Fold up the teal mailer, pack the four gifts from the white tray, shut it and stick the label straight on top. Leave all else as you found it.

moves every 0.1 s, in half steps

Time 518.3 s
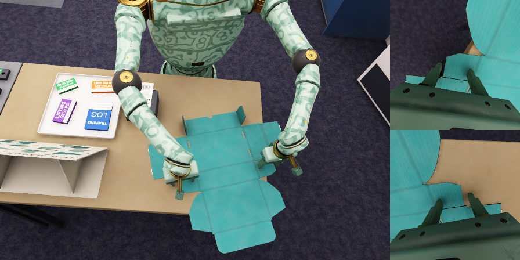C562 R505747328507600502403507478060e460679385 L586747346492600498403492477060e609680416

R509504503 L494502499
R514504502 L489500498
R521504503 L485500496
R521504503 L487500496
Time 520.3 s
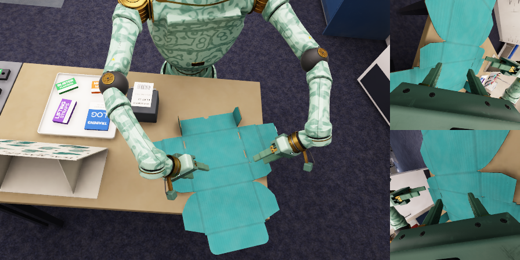C562 R520728330567573515429568484060e449683386 L573727342433573485429431483060e620684422

R542520511498500512500 L458522493502500488500
R542528511497500517500 L458528491503500483500
R538536510495500519500 L462536492505500479500
R532542509493500521500 L468540493504500477500
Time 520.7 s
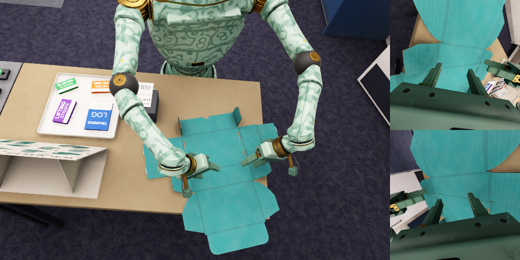C562 R529735333557581513421558482060e457683385 L563735340444582488421442482060e612684418

R523540506494500523500 L477538496504500477500
R513532504496500523500 L488532498505500479500
R504522501496500515500 L496524501502498486500
R500516502 L498516500
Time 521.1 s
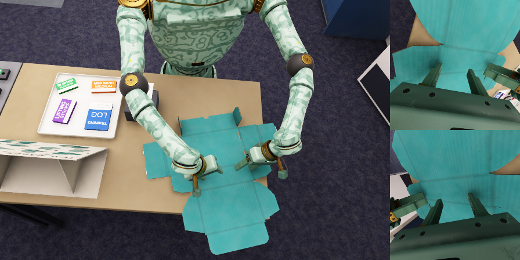C562 R532742333546588511414547481060e464683386 L561741339454588489414453480060e605684415

hold
hold
L500498502
hold
R494498499500500502500
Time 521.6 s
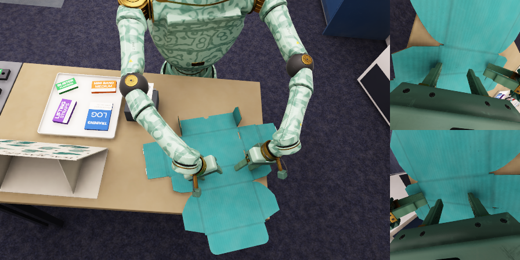C562 R532742333546588511414547480060e464684386 L561742339454588489414453480060e605684415

R461490494498502511500 L500492502
R425482488493502521500 L500486502
R402484482493502532500e459464495
R397494480492502538500e473464494
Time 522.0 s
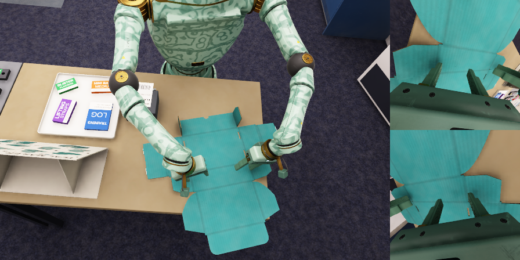C562 R515740330529595506407530480060e457679385 L561740340454588489414453480060e606684415

R399506480493502542500
R412514482492500538500 L498498500
R443524489496500525500
R479530497
